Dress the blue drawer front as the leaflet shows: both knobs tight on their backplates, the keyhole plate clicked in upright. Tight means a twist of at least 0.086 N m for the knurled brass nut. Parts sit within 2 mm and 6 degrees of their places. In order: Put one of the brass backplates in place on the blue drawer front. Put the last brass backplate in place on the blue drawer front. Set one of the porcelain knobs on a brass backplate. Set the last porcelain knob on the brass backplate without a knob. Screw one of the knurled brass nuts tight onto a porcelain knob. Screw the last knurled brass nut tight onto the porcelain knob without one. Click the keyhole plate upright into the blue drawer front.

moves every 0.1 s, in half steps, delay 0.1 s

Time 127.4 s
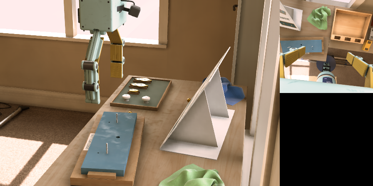C522 R478601505500600500476500403176e396432514

hold
B500501505
B500503518
B500505535
B500508551
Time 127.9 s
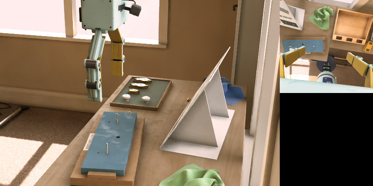C522 R479601510500600500479500402176e396432515

B501510562
B501510568
B501510568
B502509561
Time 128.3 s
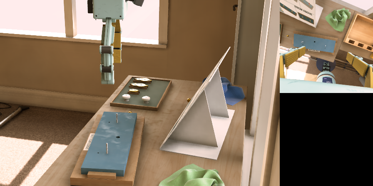C522 R480601542500600499497499400176e397432531

B502507550
B501505535
B501503518
hold
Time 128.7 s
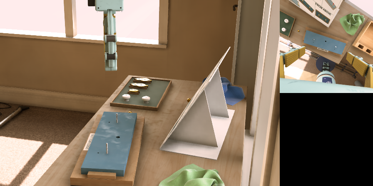C522 R477601565500600498510498401176e396432545

hold
hold
hold
hold
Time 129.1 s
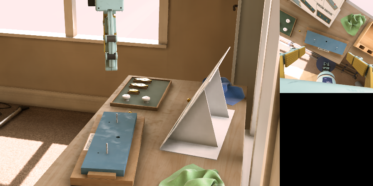C522 R477601565500600500511500401176e396432545

R503504517500502500460
R510512537500502500460
R518522567500504500460
R525528592500506500460
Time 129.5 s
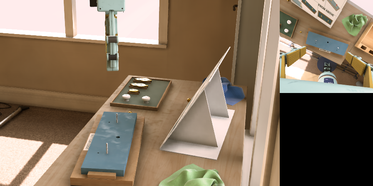C522 R478602571500600500509500400165e398433547

R530534613500508500460
R530538623501508498460
R532540627503508500460
R532538627504510498460
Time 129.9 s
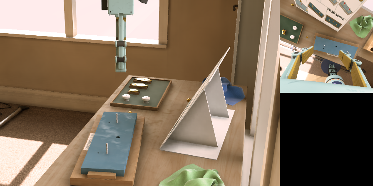C522 R485610594499600498503498400111e408440561

R535540626504510498460
R532538627507508497467
R534538628507508497500
R534538628505508496500
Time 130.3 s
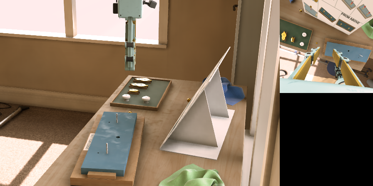C522 R491617618499600497497497400060e419450577

R534540628505508496500
R532540627507510497500
R534538625507510497500
R534538628505508496500
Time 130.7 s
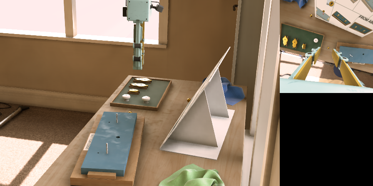C522 R499626648499600498489498401056e427463594

R534540628505508496500
R534540628505508496500
R535540626505508496500
R534540625505510496500
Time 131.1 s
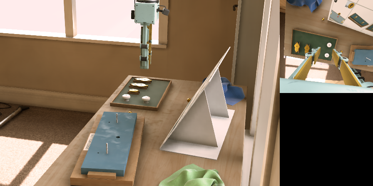C522 R506633671499600497484497401056e433480611

R532538617505510496500
R529534604505508496500
R522526580
R514518552505502496500
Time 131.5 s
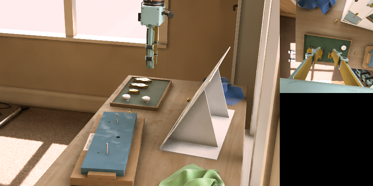C522 R513641698498600497476497403056e438499626

R509506526
hold
hold
R501498498504500498500
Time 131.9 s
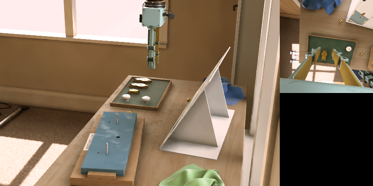C522 R514643703499600498476498403056e439505630

hold
hold
R492508504
R481518506
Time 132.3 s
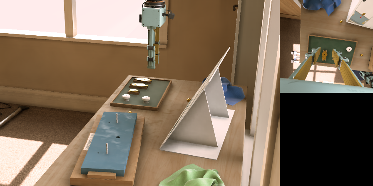C522 R514643702500600500476500403056e439504630

R463536513
R451550517
R449562520
R457562516
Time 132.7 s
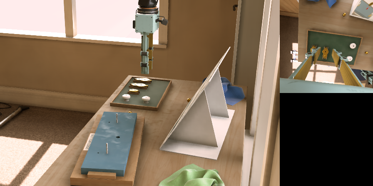C522 R506652705500600500476500403056e437505633

R475550507
R492534501
R500516500
hold
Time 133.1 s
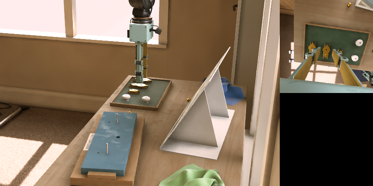C522 R502661707501600499476499403056e435508637

hold
hold
R500508500
R498514499
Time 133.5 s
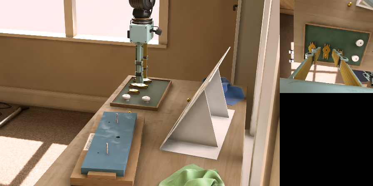C522 R502661707500600500476500403056e436509637

R498522499
R498524499
R499524502
R500518500
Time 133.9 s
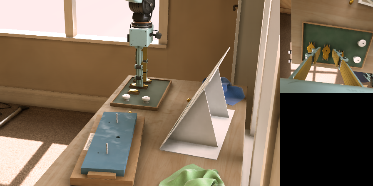C522 R501666707500600500476500403056e437511637

R500508500
hold
R498500499500500500460
R500500500500500500460
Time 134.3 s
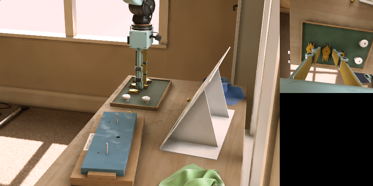C522 R501668707500600500476500403056e437512638

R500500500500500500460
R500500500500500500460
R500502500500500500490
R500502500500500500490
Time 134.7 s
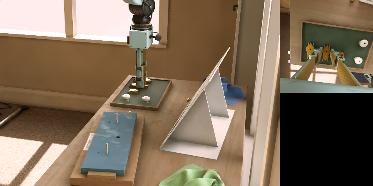C522 R501668707500600500476500403037e437512638

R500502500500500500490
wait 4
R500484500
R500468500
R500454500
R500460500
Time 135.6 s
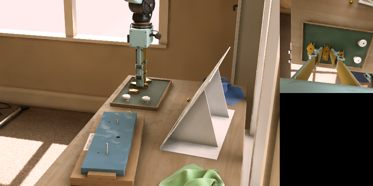C522 R501665707500600500476500403037e436510637

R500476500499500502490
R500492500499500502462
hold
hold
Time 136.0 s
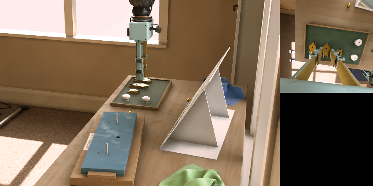C522 R501659707500600500476500403032e435507636

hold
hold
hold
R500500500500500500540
